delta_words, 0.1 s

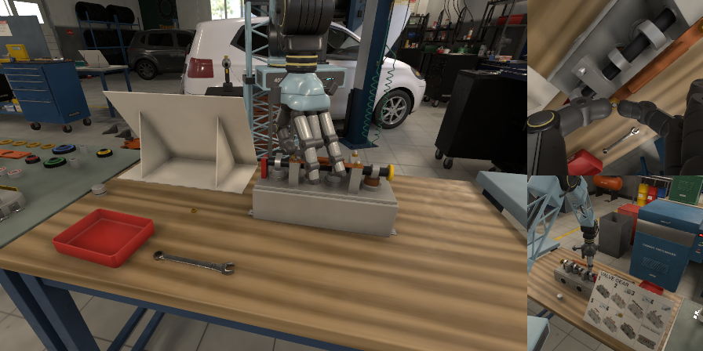R 71 229 529, 0 100 -1, 51 -1 -86, 6, tips 0 -16 158, 30 107 171, 0 13 160, -30 99 175. Base. Camera 394, 0 47 88, 100 0 0

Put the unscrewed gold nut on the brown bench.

R up 4 ccw 1 close 6t500503498i500501499m500493497r500497501 B500500500
